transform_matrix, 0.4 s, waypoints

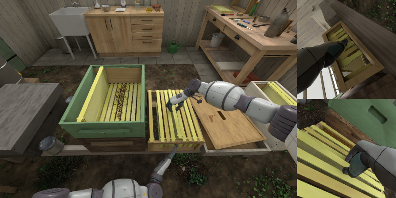R 740 -197 683, 0 0 -100, -2 100 0, 19, tips 20 38 153, 28 77 155, 5 78 154. L 483 -68 592, 96 29 -3, -28 96 8, 34, tips 72 -128 92, 37 -177 120, 5 -187 129. Base. Head 0 49. Camera 202 0 1420, 66 0 -75, 0 -100 0
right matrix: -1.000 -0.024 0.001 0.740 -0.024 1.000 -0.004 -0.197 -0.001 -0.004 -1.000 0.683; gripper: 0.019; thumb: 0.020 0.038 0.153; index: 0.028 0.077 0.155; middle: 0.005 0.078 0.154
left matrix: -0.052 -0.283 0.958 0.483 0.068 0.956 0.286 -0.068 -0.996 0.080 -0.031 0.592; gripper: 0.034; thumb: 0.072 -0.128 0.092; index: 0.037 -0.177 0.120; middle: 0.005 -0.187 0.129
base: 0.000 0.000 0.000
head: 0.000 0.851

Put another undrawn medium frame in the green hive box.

right matrix: -0.997 -0.026 0.068 0.737 -0.026 1.000 0.000 -0.198 -0.068 -0.002 -0.998 0.710; gripper: 0.004; thumb: 0.026 0.076 0.137; index: 0.029 0.049 0.143; middle: 0.006 0.066 0.149
left matrix: -0.052 -0.328 0.943 0.446 0.052 0.942 0.330 -0.098 -0.997 0.067 -0.032 0.581; gripper: 0.033; middle: 0.005 -0.188 0.128
